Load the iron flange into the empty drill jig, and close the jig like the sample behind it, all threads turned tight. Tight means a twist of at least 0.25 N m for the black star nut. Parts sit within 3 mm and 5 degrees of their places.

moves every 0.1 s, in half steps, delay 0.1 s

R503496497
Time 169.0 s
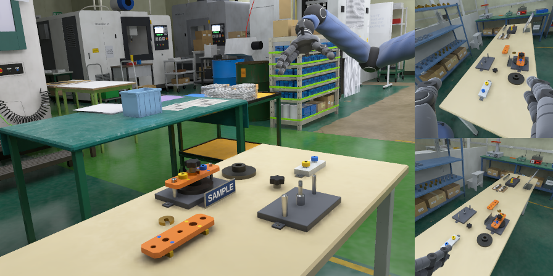C514 R586523595479544413407520532152t500408677i515590678m485590678e695531710

B501502499
B505507497
B510514495
B515521492
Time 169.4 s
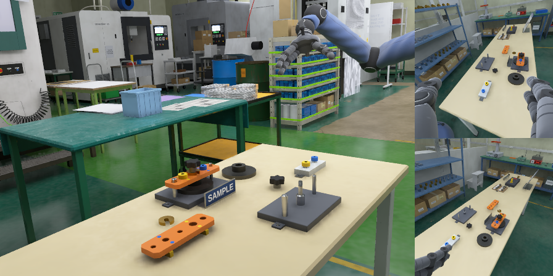C514 R586523595478544413408520533152t500408677i515590678m485590678e695531709

B520528490
B525535487
B529541485
B533546483
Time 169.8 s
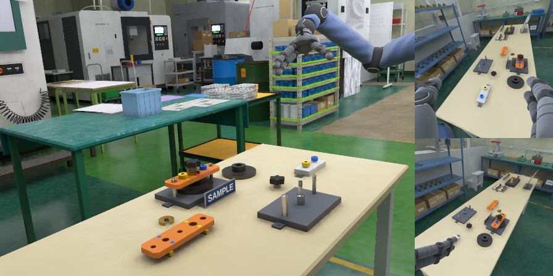C514 R582523587476544413409520535152t500408677i515590678m485590678e694531699

B536550482
R501498499 B539553480
B541556479
B542558478
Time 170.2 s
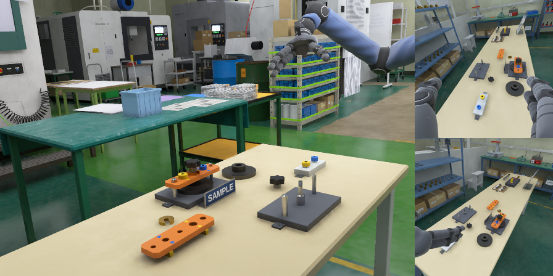C514 R574523572471544415411520541152t500408677i515590678m485590678e693531680

B543559478
B543558479
B543559478
B541557479
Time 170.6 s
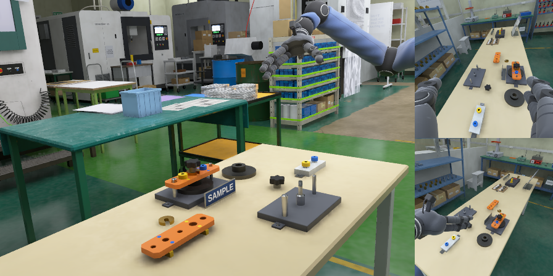C514 R564523557465544417414520547152t500408677i515590678m485590678e691531657

B538553480
B536550482
B533546483
B529540485
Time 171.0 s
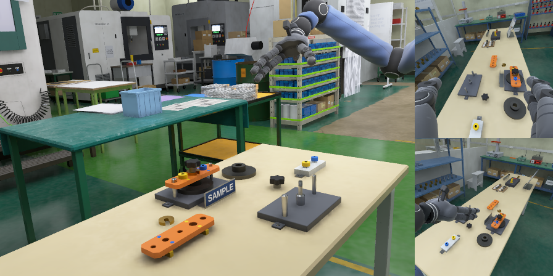C514 R555523544461544419417520551152t500408677i515590678m485590678e688532636

B525534487
B520528490
B515522492
B509514495
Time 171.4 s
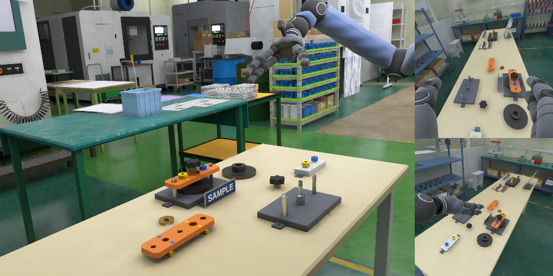C514 R549523536458544421418520554152t500408677i515590678m485590678e684532622

B505507498
hold
hold
hold
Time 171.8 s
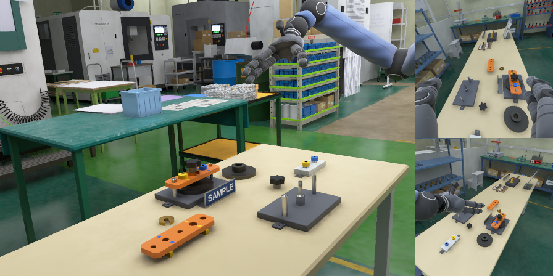C514 R548523535457544421419520555152t500408677i515590678m485590678e683532619

hold
R494510494516502501500t500502500i500498500m500498500
R490522496530504504500t500511500i500489500m500489500
R487522496534504505500t500512500i500488500m500488500e502418521
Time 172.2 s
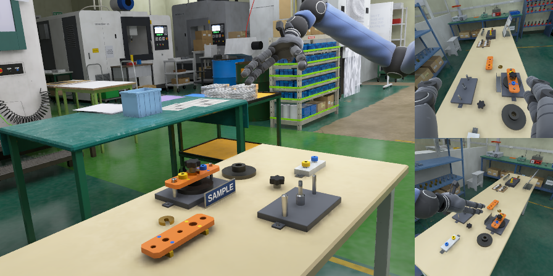C514 R547525535457549424419516557152t500410677i515589678m485589678e683529619

R489522497531502502500t500510499i500489499m500489499e500414520
R489522500528504502500t500508499i500490499m500490499e492440511
R487524499528504502500t500507500i500489500m500489500e476476502
R487524496528502502500t500506500i500488500m500488500
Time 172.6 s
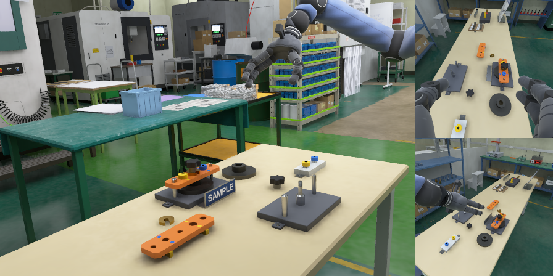C514 R544531535453563438420501560126t500424676i515573678m485573678e681514623

R486522497528500500500t500506500i500488500m500488500
R486524497528500500500t500507500i500488500m500488500
R482530496533500501500t500508500i500488500m500488500
R479536496537500500500t500509500i500488500m500488500
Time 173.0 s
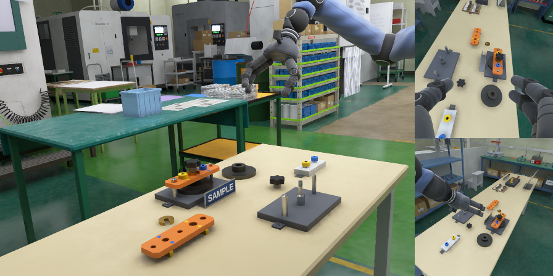C514 R541537536453574452420488559104t500432677i515558678m485558678e671517621

R476534496537498497500t500509500i500488500m500488500e423512478
R480528497530498495500t500509500i500488500m500488500e445484488
R486522497524498495500t500509500i500489500m500489500e460464495
R487520499521498495500t500509500i500495500m500495500e470456499
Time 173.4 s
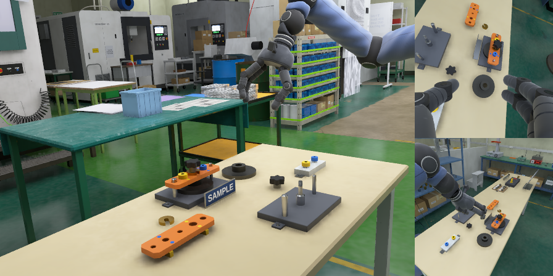C514 R536545536454583469419476554079t500443677i515544678m485544678e656518616

R486522497520498497500t500511500i500496500m500496500e473454499
R484524499520496497500t500512500e470456496
R484524499520496494500t500502500i500497500m500497500e465456493
R484524496518496493500t500510498i500490498m500490498e463456492
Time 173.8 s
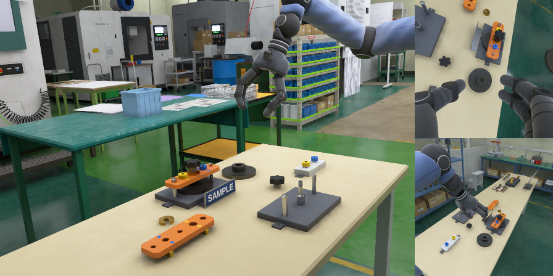C514 R532550536457588480417471548061t500456677i515539678m485539678e649509616

R484524496517496494500t500501500i500499500m500499500e469456492
R484526496517496494500t500512498i500493499m500493499e466460489
R482532499518494490500t500501501i500505501m500505501e453456482
R479540499518492487500e445452477
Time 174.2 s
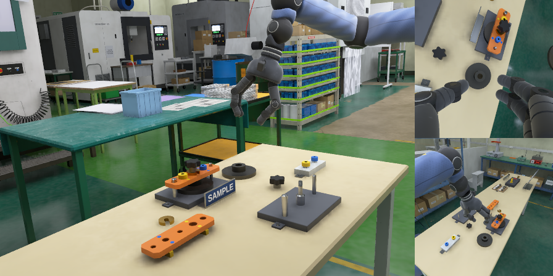C514 R528557536462592490414469542048t500463676i515533677m485533677e641499613

R476542499518490484500i500505501m500505501e440450472
R476550499517488480500i500502500m500502500e435456467
R476560499515486476500
R476570499511484472500
